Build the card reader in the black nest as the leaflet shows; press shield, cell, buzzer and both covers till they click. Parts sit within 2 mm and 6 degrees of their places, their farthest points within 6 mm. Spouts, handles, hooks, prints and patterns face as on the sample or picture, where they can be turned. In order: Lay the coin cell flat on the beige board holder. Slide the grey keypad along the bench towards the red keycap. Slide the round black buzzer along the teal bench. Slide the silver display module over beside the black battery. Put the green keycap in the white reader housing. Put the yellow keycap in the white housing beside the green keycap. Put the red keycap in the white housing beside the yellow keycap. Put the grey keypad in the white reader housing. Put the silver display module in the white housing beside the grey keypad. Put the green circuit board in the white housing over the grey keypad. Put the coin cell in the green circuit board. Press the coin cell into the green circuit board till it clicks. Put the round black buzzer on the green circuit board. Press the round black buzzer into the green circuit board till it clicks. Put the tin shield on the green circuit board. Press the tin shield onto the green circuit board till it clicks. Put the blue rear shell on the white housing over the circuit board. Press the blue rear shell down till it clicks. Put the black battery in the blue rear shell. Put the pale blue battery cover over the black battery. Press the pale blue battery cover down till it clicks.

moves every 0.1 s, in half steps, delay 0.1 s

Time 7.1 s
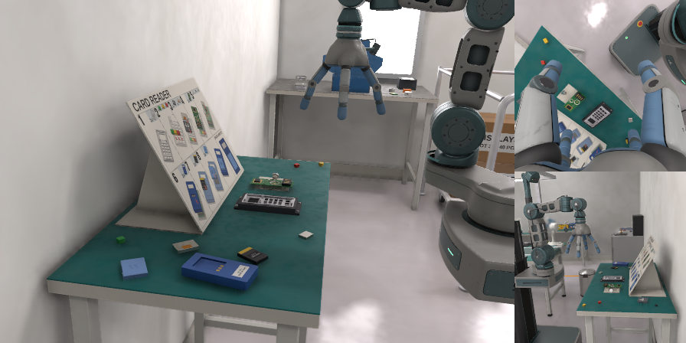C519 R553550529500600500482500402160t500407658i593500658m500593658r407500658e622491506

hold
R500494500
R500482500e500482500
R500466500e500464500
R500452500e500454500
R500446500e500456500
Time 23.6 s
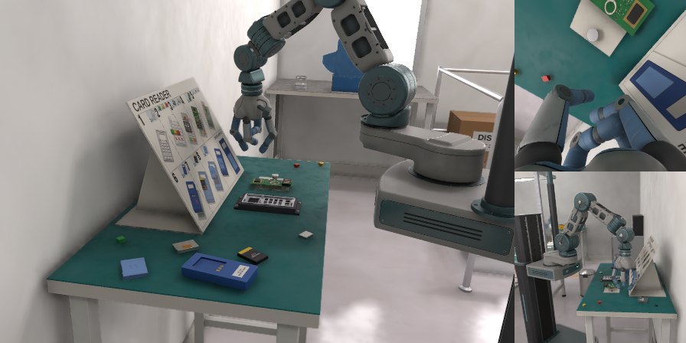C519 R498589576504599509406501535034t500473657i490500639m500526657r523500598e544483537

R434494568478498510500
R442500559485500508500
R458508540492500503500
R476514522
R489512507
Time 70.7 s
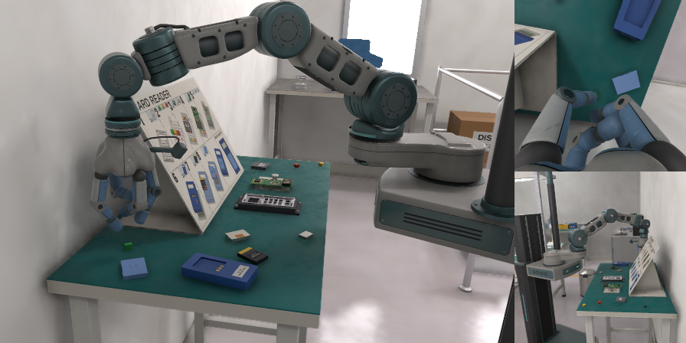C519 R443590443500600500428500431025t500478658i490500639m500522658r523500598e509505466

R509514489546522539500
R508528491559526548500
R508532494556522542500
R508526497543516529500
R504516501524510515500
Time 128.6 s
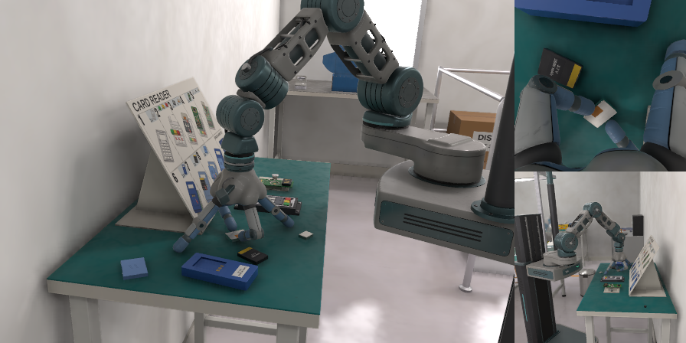C519 R493609461500600500451500587025t500478628i625500637m500522627r375500637e536494490

Rt500505500m500495500
Rt500501499m500499499
Ri498500502r503500503
Rr504500503
Ri498500503r504500504
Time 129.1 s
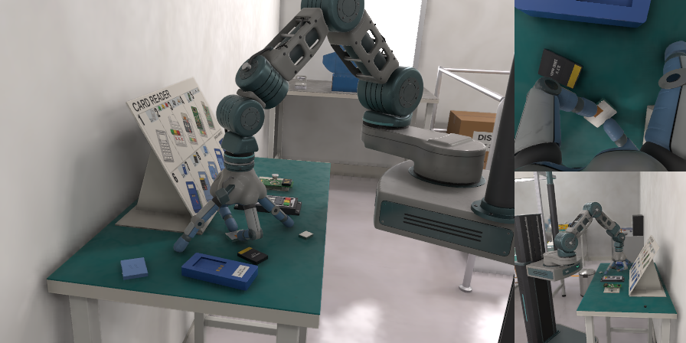C519 R493609461500600500451500587021t500480628i624500637m500520628r375500637e536494490

hold
Rr506500506
Ri494500505r505500504
R502494501i496500504
R502478501
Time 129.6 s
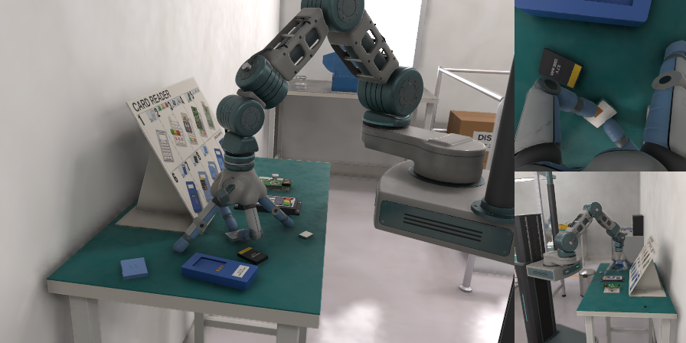C519 R493609461500600500451500587021t500480627i624500638m500520628r376500638e536494490

R503458515501490498500i495500504
R506444539503472497500i498500502
R513448574504452495500
R519468608504436495500i498500501
R521484626505426494500i499500500
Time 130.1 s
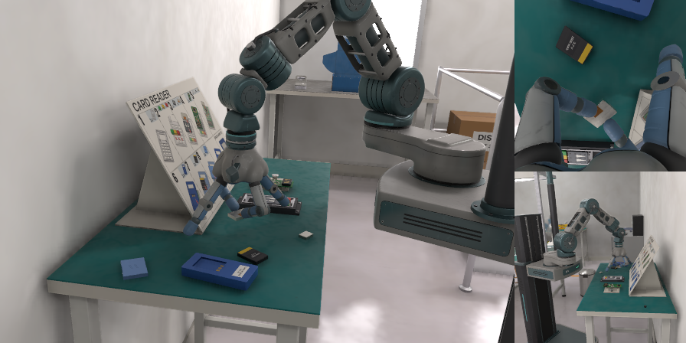C519 R494599469501600502435500576021t500480627i620500642m500520628r379500641e542488497

R523492630508422494500
R522502619508432497500i500500501
R518512599505452497500
R513520569504472498500
R506526534
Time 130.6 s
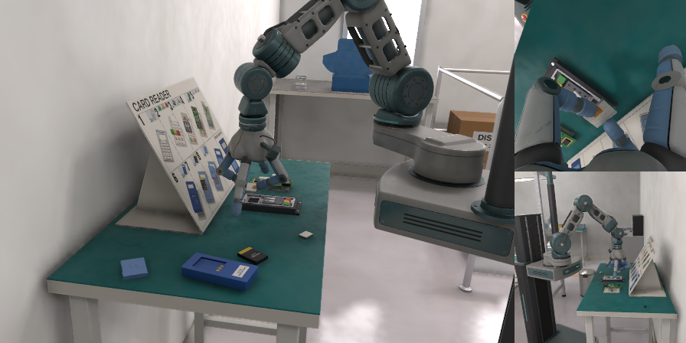C519 R500598503502600508403500522021t500481627i619500643m500520628r379500641e549484512

R502522510i502500498
hold
hold
hold
hold
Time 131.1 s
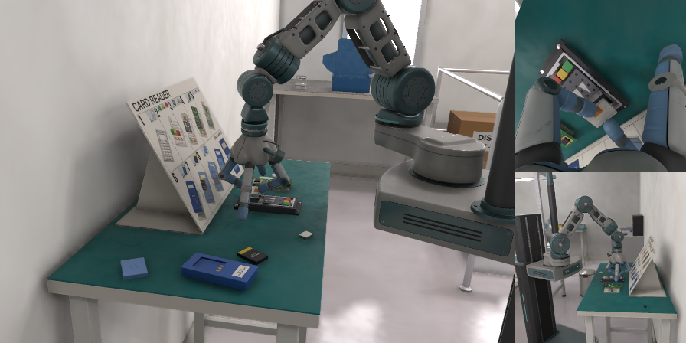C519 R501602505502600509402500520021t500481627i620500642m500520628r379500641e548485512

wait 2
R498502499
R500506497
R500508497e500506500
R500510500e503510503
R502512501e497508500
